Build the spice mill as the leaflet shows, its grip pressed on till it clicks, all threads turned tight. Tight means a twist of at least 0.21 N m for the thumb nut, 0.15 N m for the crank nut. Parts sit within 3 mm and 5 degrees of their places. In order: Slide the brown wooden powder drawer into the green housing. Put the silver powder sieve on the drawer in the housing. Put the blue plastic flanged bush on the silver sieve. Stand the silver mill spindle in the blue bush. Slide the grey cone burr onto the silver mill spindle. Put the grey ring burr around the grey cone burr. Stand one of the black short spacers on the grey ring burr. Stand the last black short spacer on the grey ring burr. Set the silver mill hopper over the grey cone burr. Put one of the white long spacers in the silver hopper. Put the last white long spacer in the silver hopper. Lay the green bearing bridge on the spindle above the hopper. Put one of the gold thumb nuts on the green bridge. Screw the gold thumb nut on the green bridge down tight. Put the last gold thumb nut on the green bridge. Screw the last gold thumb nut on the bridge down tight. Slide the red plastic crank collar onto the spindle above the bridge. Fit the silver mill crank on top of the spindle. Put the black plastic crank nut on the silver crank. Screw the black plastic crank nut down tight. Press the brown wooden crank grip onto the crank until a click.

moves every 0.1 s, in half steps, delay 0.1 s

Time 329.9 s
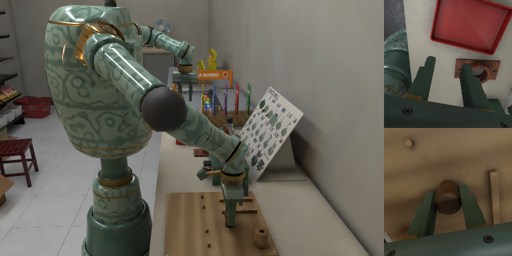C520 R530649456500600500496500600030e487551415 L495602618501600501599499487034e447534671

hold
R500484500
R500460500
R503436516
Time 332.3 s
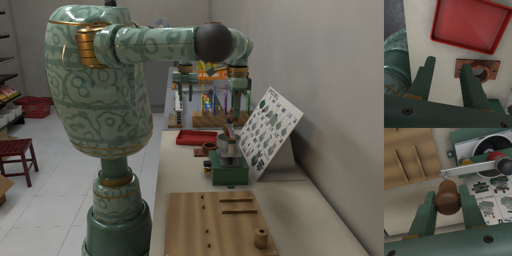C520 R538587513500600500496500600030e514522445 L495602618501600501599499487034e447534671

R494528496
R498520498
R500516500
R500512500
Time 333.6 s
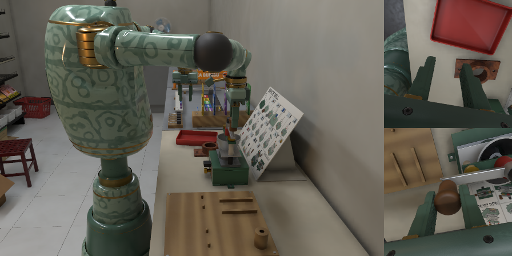C520 R538595512500600500496500600030e514527445 L495602618501600501599499487034e447534671

R502524502
R504522502
R502518500
R500512500
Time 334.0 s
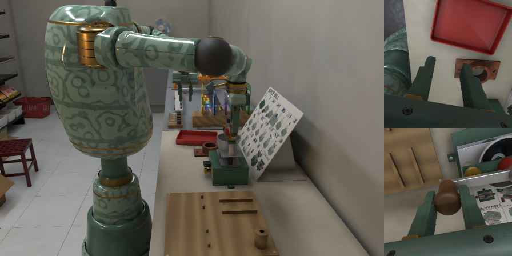C520 R538600512500600500496500600030e514530445 L495602618501600501599499487034e447534671

R498516502
R498520502
hold
hold
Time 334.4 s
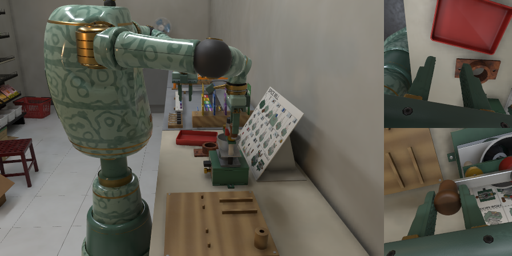C520 R538600512501600500496500600030e514530445 L494602618501600501599499487034e448534671

R498510502
R498502502
R498494502
R498488502
hold
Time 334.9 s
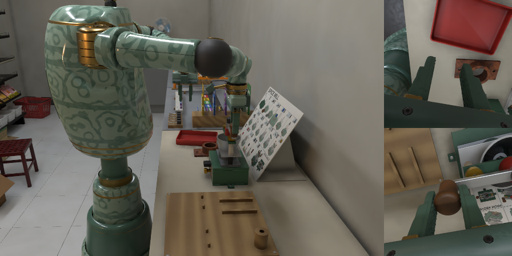C520 R538600512500600500496500600030e514529445 L495602618501600501599499487034e447534671

hold
hold
R500500502
R500506502
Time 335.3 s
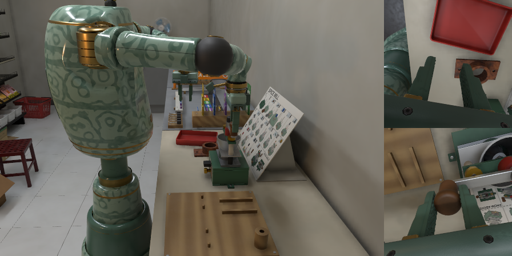C520 R538599512500600499496501600030e514529446 L495602618501600501599499487034e447534671

hold
hold
hold
R498500500502500500514
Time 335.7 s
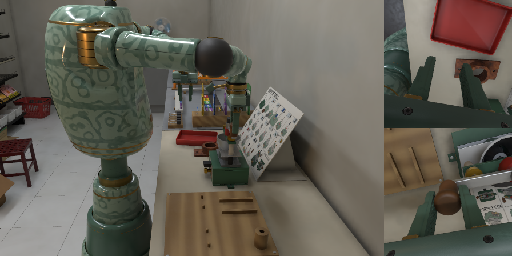C520 R538600512500600499496501600030e514529446 L495602618501600501599499487034e447534671

hold
hold
hold
R500494500
R500470500
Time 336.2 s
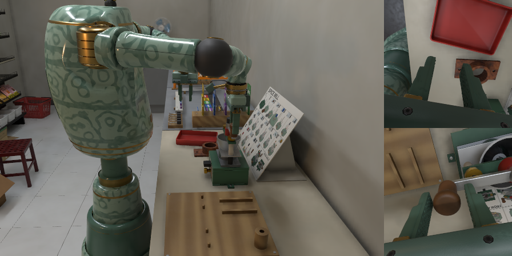C520 R538600512500600500496500600044e514529445 L495602618501600501599499487034e447534671

R496448494
R480454459500490500500
R461474420500480500500
R452488398500476500500
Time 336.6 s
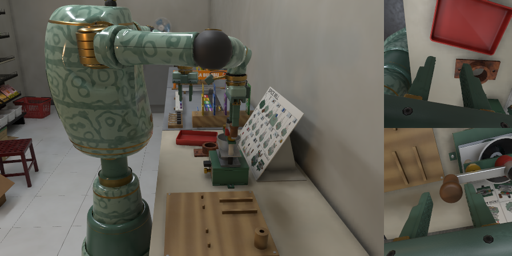C520 R536591507501600500491500600044e510524436 L495602618501600501599499487034e447534671

R450494394500474500500
R450502396500474502500
R450514398498474502500
R450526400498474502500
